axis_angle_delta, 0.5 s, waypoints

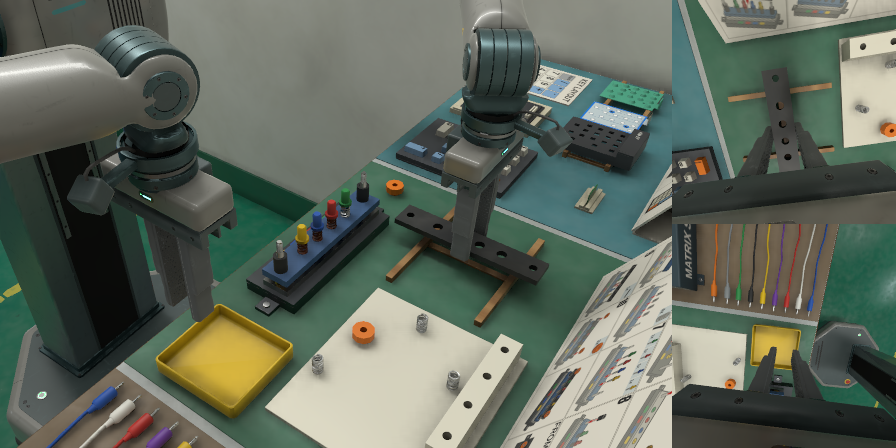R 498 -241 112, 0 0 -100, -100 4 0, 28. L 678 98 41, 0 0 -100, -4 -100 0, 40. Base. Camera 904 -568 622, -43 65 -63, 83 56 0

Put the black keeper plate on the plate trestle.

right position: 0.0 0.0 0.0
left position: 0.0 0.0 -2.0; rotation: -0.90 -0.43 0.06 0.2; gripper: 2.9
base: 0.0 0.0 0.0
